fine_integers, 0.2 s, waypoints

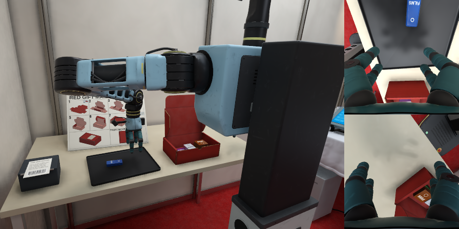R 365 -251 905, 0 0 -100, -71 71 0, 112, tips 18 -66 131, 19 66 131, -19 66 131, -19 -66 131. L 399 269 884, -1 -1 -100, 100 -5 0, 78, tips 19 47 131, 19 -47 131, -19 -47 131, -19 46 131. Base. Camera -403 460 1273, 87 -40 -28, -41 -91 4
36478,-25078,90549,-12010,29014,11,11170,1841,-6649,13140,1857,6620,13147,-1857,6595,13134,-1857,-6623,13147,39879,26862,88350,22749,21625,-154,7752,1855,4661,13060,1857,-4710,13131,-1857,-4667,13119,-1857,4634,13103,0,0,0

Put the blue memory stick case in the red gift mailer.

36468,-25085,90554,-12012,29017,1,11165,1842,-6643,13145,1857,6610,13154,-1857,6534,13140,-1857,-6613,13154,42247,34714,87894,23061,21354,-43,7723,1855,4705,13047,1857,-4679,13133,-1857,-4718,13105,-1857,4670,13100,-8,1,1
